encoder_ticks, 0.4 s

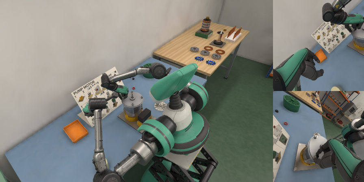R joints 146 -19 -131 56 -34 115 -13, 476 44 207, 0 0 -100, -44 -90 0, 2, tips 16 35 125, 17 60 126, 6 45 62, -10 43 56, -22 42 51. L joints 87 90 -21 122 103 -100 27, 382 329 331, -1 0 -100, -99 17 1, 14, tips 15 -27 124, 15 -68 126, 6 -44 74, -10 -40 66, -21 -40 59. Torso joints 149. Base. Camera -197 633 1056, 51 -55 -66, -75 -66 -3
3709,1833,557,2683,1665,3358,1897,2,16,35,125,17,60,126,6,45,62,-10,43,56,-22,42,51,3039,3068,1808,3440,3223,914,2351,14,15,-27,124,15,-68,126,6,-44,74,-10,-40,66,-21,-40,59,149,0,0,2048

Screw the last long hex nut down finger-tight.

3708,1833,557,2684,1665,3357,1897,13,17,24,124,15,70,125,6,45,64,-10,42,58,-21,41,51,3039,3067,1809,3440,3222,913,2351,14,15,-26,124,15,-67,126,6,-44,74,-10,-40,66,-21,-40,59,149,0,0,2048
